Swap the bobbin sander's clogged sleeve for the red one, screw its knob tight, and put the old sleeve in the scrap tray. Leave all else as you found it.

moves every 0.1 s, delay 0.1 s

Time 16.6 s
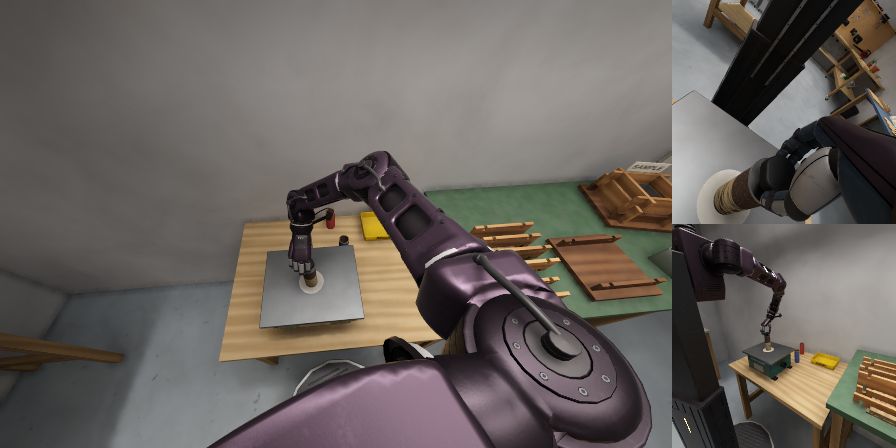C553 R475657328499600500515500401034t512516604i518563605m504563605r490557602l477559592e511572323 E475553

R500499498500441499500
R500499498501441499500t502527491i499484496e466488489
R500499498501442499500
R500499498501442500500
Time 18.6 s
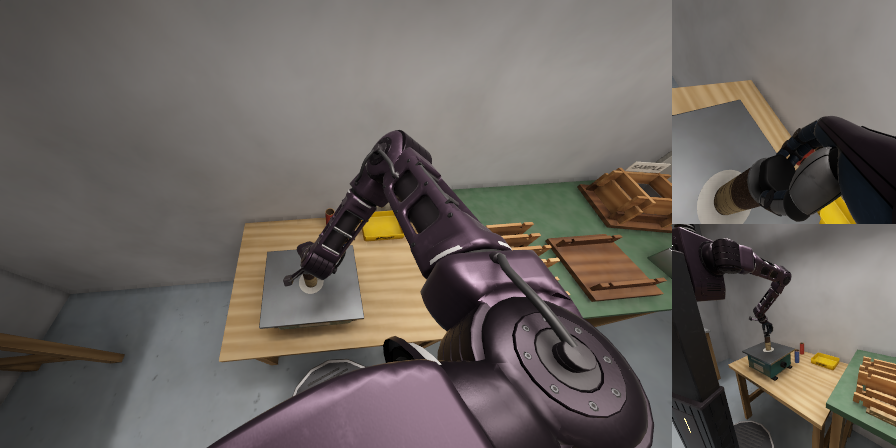C553 R475657328500600500460500592034t513516604i518563605m504562605r490557602l477559592e524563328 E475553

R500500500500501500500t501500500i500501500m500501500
R500500500500502500500t500498500i500502500m500502500r500503500l500503500e507508499
R499500499500505500500t500496500i500504500m500504500r500505500l500505500e507509499
R499500499500514500500t500491499i500509500m500509500r500511500l500512500e505514498
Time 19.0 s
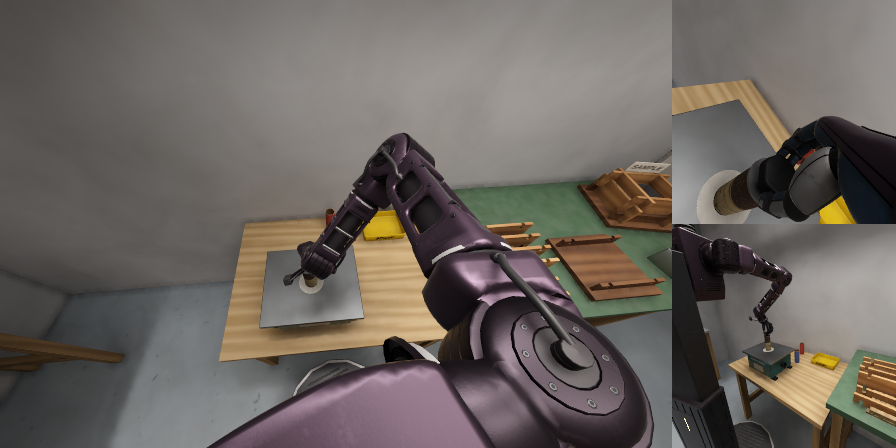C553 R475657328500600500462500592039t514514605i518565605m503564605r490559602l477561592e527566328 E475553

R500500499500525500500t499492500i500507500m500506500r500511500
R499500499500539500500t499496500i499502500m500503500e482515495
R499500498500550500500l500503500e461502494
R498500498500557500500t500502500e445489492
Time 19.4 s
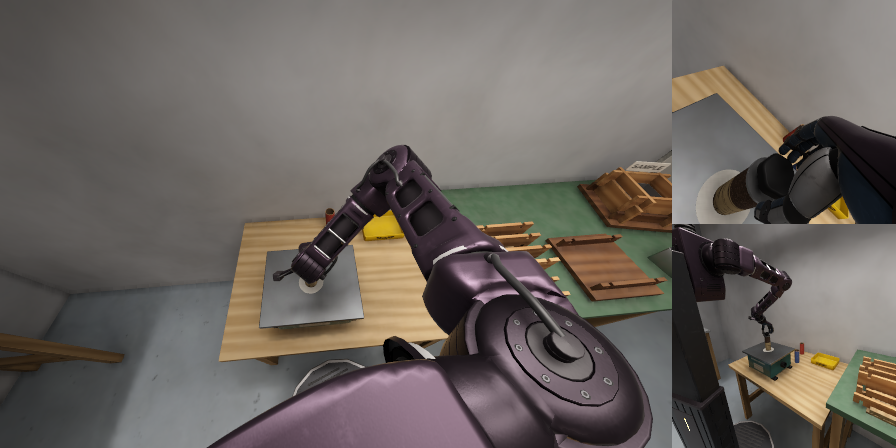C553 R475657328500600499501501600053t513506604i518572606m503571605r490570602l477572592e520570326 E475553

R498498499501558499500i500499500e445484490
R499499500501559499500e456488489
R500499499500560499500e467495489
R500499500500559500500e474499490
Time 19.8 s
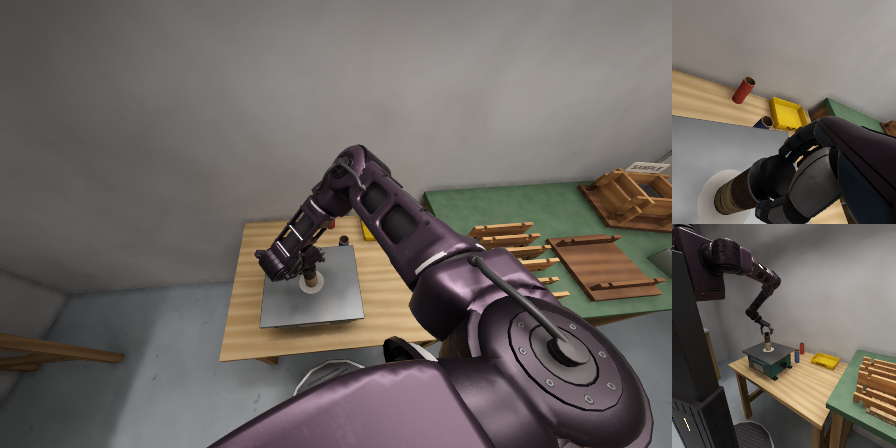C553 R476658328500600500571500570051t513508604i517571606m503571605r490571602l477573592e503566322 E475553

R499498499500559500500e480500491
R499499499500559500500e487503493
R499499499500559499500e494507495
R500500499500558500500e498507498
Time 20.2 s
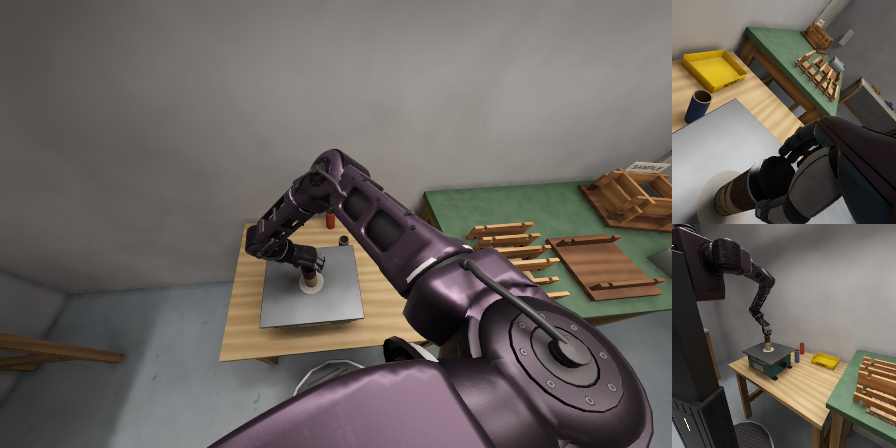C553 R475658328500600500600500496050t513508604i517571606m503571605r490571602l477573592e497568319 E475553

R500499499500558500500
R500499499500558500500e514510505
R500500498499558500500
R500500499500558501500
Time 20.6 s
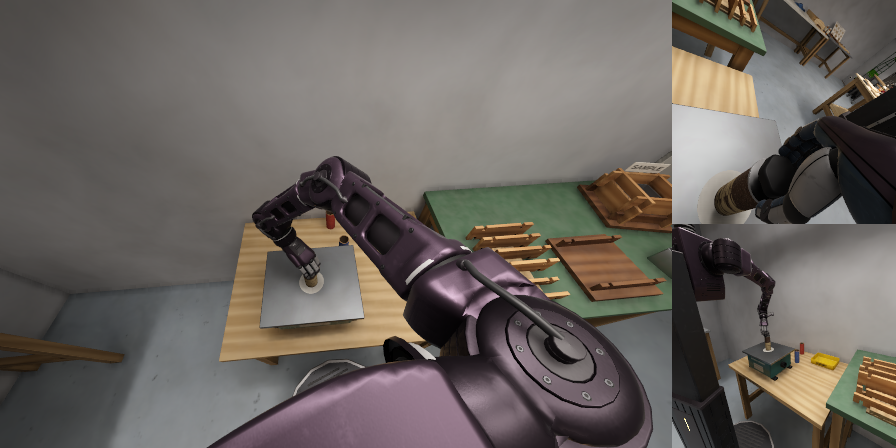C553 R475657328500600500567500426050t513508604i517571606m503571605r490571602l477573592e502571321 E475553

R500500499500559500500
R500499499500558500500
R500499498500559501500e553499512
R500499498500558501500
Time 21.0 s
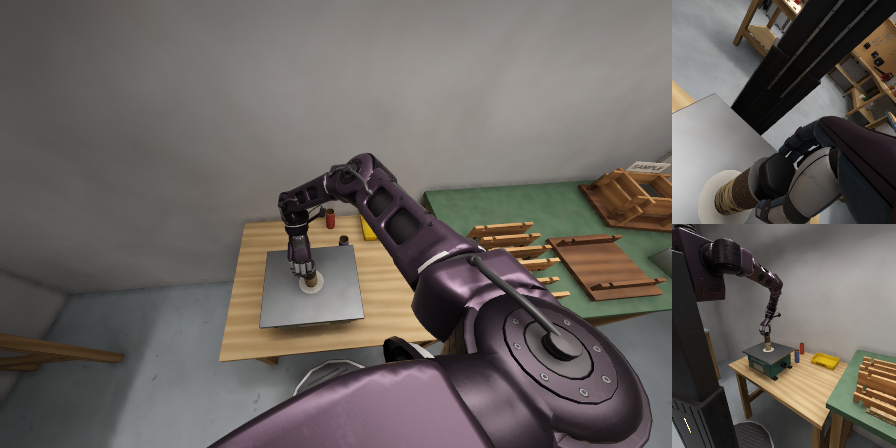C553 R475657328501600500493500400050t513508604i517571606m503571605r490571602l477573592e518571325 E475553

R501499498500558501500
R500499498500558501500
R499498498501558501500
R499499498500559501500
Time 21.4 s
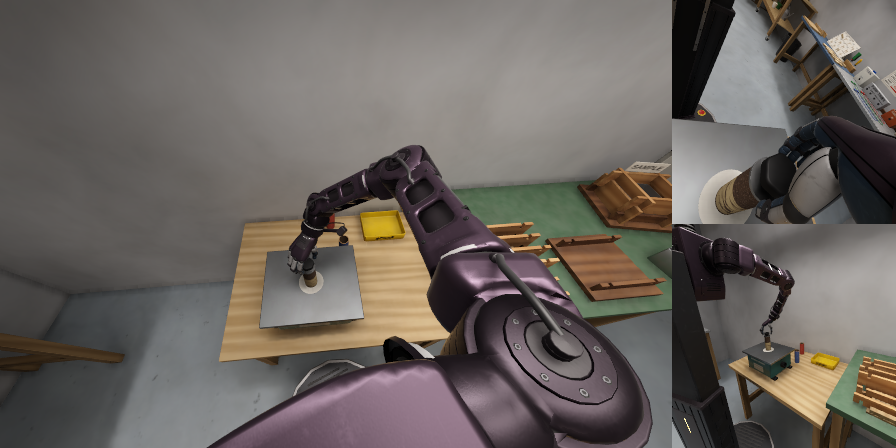C553 R475658328501600500424500435050t513508604i517571606m503571605r490571602l477573592e536567327 E475553

R498498497500558501500
R498498497500559501500e492476504
R498498498501558501500e491488502
R501500499501558500500e503508499
